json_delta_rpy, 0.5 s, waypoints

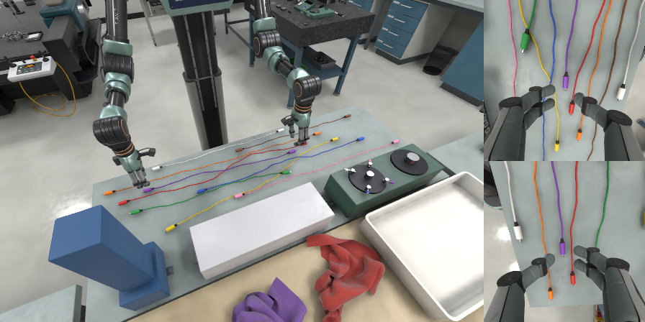R 498 -392 938, -1 1 -100, 100 -3 -1, 28, tips 0 -23 146, 12 22 147, -12 22 147. L 543 217 940, -1 0 -100, -100 -2 1, 27, tips 0 23 145, 12 -22 146, -12 -22 146. Base. Camera 1071 -217 1571, -61 22 -76, 38 93 -3

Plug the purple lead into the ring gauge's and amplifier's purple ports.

{"right": {"position": {"x": -4.2, "y": -4.4, "z": -14.7}, "rotation": {"roll": 0.0, "pitch": -0.1, "yaw": 0.0}, "grip": 0.35, "thumb": {"thumb_x": 0.0, "thumb_y": -8.0, "thumb_z": 0.0}, "index": {"index_x": 0.0, "index_y": 8.0, "index_z": 0.0}, "middle": {"middle_x": 0.0, "middle_y": 8.0, "middle_z": 0.0}}, "left": {"position": {"x": -3.2, "y": -2.7, "z": -15.2}, "rotation": {"roll": 0.0, "pitch": -0.1, "yaw": 0.0}, "grip": 0.08, "thumb": {"thumb_x": 0.0, "thumb_y": -13.0, "thumb_z": -5.0}, "index": {"index_x": 0.0, "index_y": 10.0, "index_z": -3.0}, "middle": {"middle_x": 0.0, "middle_y": 10.0, "middle_z": -3.0}}}
